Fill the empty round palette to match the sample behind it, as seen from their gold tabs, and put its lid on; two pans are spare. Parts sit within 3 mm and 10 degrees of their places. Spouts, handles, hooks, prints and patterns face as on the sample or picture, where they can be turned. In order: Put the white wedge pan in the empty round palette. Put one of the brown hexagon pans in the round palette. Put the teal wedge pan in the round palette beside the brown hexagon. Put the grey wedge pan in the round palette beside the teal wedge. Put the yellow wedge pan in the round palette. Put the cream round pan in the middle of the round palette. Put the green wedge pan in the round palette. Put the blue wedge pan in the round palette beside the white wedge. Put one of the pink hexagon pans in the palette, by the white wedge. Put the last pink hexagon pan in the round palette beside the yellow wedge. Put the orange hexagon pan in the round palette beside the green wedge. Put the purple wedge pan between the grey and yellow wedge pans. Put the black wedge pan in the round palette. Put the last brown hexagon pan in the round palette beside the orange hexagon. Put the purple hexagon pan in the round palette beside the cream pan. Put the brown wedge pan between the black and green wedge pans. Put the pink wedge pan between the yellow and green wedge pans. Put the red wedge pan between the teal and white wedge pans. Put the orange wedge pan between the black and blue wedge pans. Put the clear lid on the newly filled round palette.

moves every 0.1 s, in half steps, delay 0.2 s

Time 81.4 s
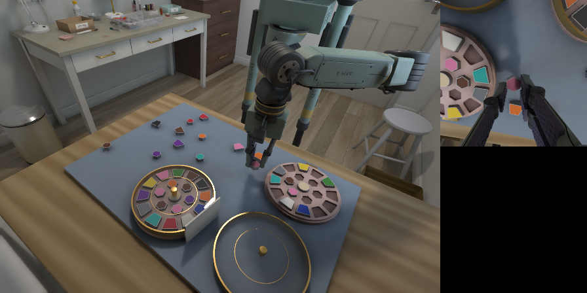C541 R532600356499600499408500539021e614550388

R602510493500516498500
R583512493500512498500
R558514496500508498500
R529512498
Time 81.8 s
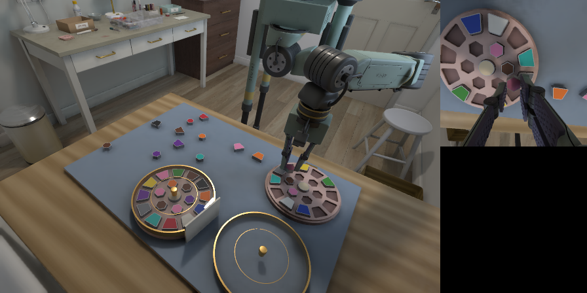C541 R556601353499600500413499550021e631555403

R511506498
hold
hold
hold
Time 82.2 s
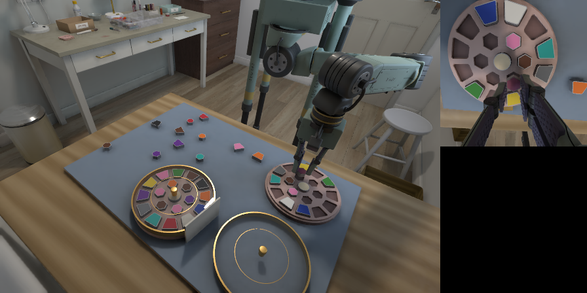C541 R560603353500600500414500551021e632557405

R498508500
R498518500
R498522500
R500518500
R500510500
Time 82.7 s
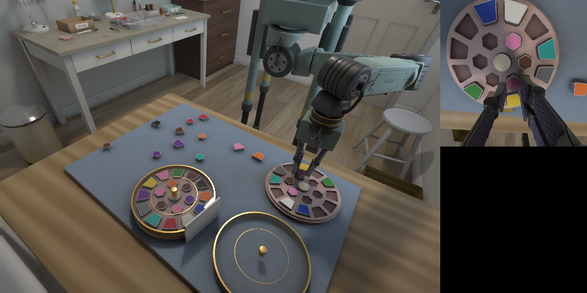C541 R560605353500600500414500551021e632558405

hold
hold
R500500500500500502510
R500500500500500502503
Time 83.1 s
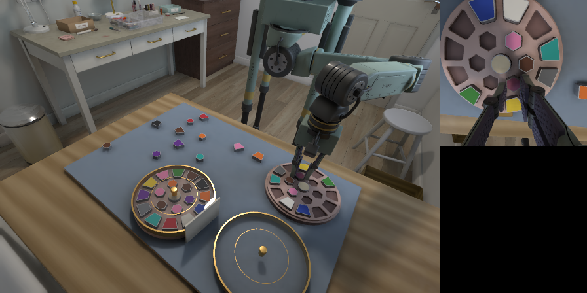C541 R560607353500600500414500551021e633559405

R500498500500500500500
R500486500
R498474502
R486476509500502500500
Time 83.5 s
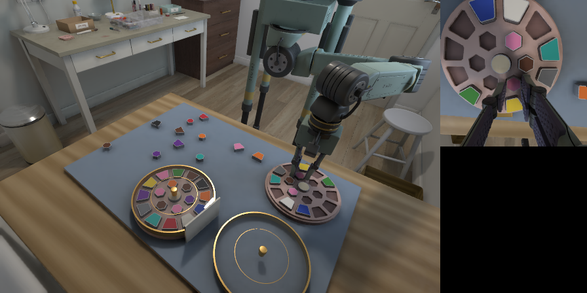C541 R560607353500600500414500551024e633559405

R467486520500506500500
R437492536500510500500
R407494552500514500500
R393496561500516500500e450488444
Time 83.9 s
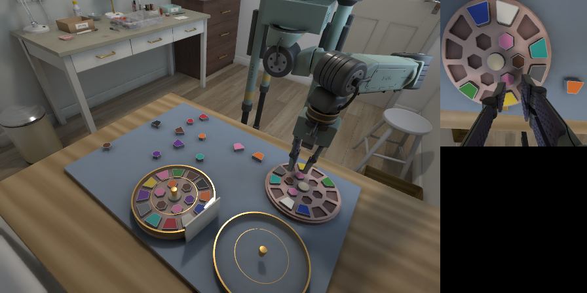C541 R555602356500600500416500554024e630555402

R390498565500518500500
R392502565500518500500
R388506564502518500500
R388510564502516502500
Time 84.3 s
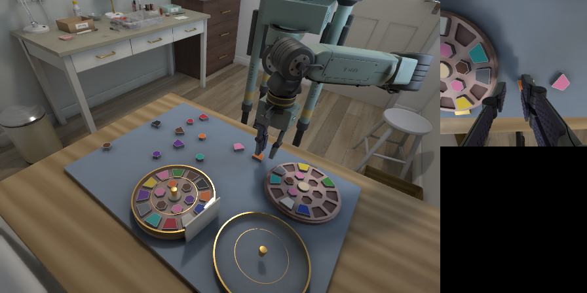C541 R532601370501600499423501564024e617551390

R390510565502516502500
R393510563500516502500
R400512556500516502500
R423510543502512500500e415500468
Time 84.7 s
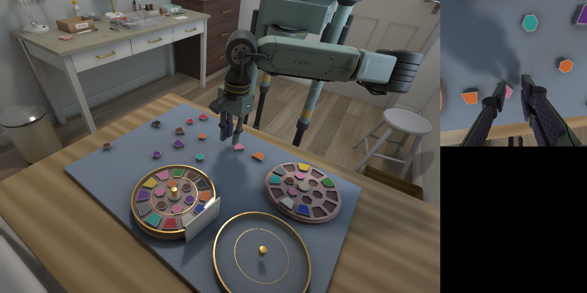C541 R511603383500600500431500572024e601548380

R454506525502508500500
R479502510
R493500503
hold
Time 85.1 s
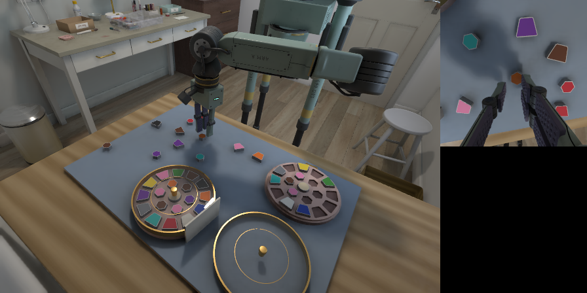C541 R494605392501600500438501578024e581546372

hold
hold
hold
R500508500500500500505
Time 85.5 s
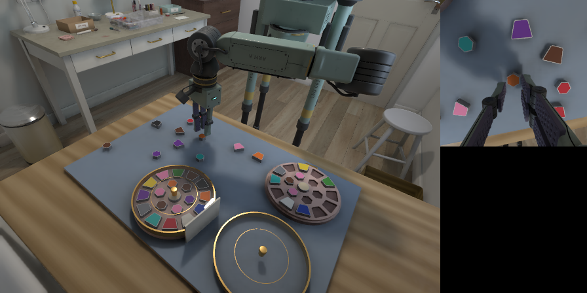C541 R494605393500600500438500578024e582546372

R500518500
R500520498
R500518498
hold
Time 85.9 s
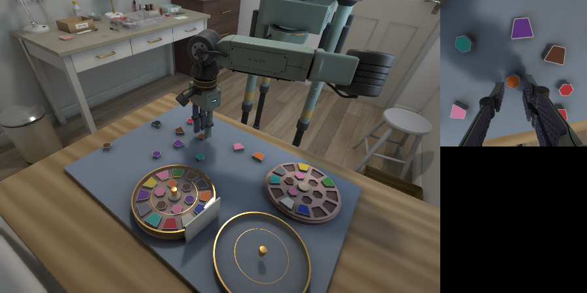C541 R494608392500600500438500578029e582548372

hold
hold
R500500500500500502487
hold
hold
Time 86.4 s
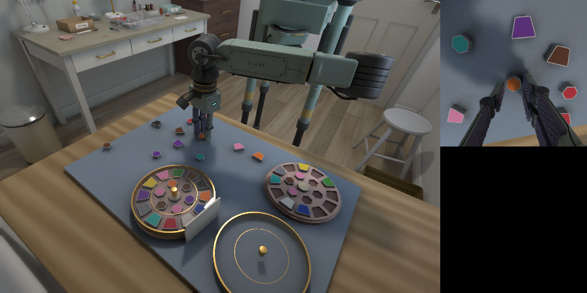C541 R494609392500600500438500578029e582548372

hold
hold
hold
hold
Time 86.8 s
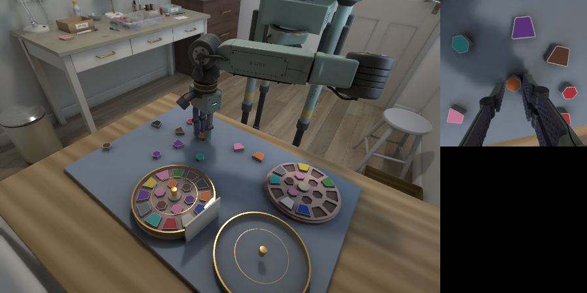C541 R494609392499600500438500578029e582548372

hold
hold
R500500500500500500494
R500492500
